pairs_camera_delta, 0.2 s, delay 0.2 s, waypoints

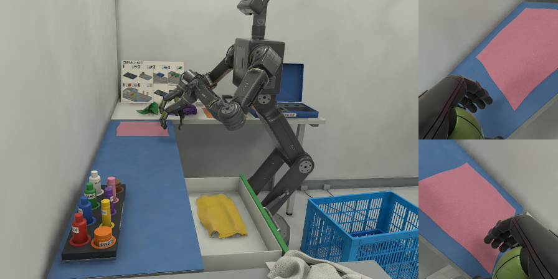R -208 -137 1827, -7 95 31, -95 3 -31, 52, tips 15 13 124, 21 80 125, 3 81 125, -13 81 122, -28 83 109. L -173 -62 1614, -9 94 32, 100 9 2, 52, tips 15 -13 124, 21 -80 126, 4 -80 126, -13 -81 121, -28 -83 109. Base. Camera 1321, 5 -95 -32

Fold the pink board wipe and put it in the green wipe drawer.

R: position x=-60 y=-3 z=-1 rotation rx=-0.1 ry=-0.4 rz=-0.1 grip=-1 thumb thumb_x=+0 thumb_y=+0 thumb_z=+0 index index_x=+0 index_y=+0 index_z=+0 middle middle_x=+0 middle_y=+0 middle_z=+0 ring ring_x=+0 ring_y=+0 ring_z=+0 little little_x=+0 little_y=+0 little_z=+0 | L: position x=-60 y=-6 z=+9 rotation rx=+0.0 ry=+0.3 rz=+0.4 grip=-1 thumb thumb_x=+0 thumb_y=+0 thumb_z=+0 index index_x=+0 index_y=+0 index_z=+0 middle middle_x=+0 middle_y=+0 middle_z=+0 ring ring_x=+0 ring_y=+0 ring_z=+0 little little_x=+0 little_y=+0 little_z=+0 | base forward=+0 left=-1 turn_left=+0.0
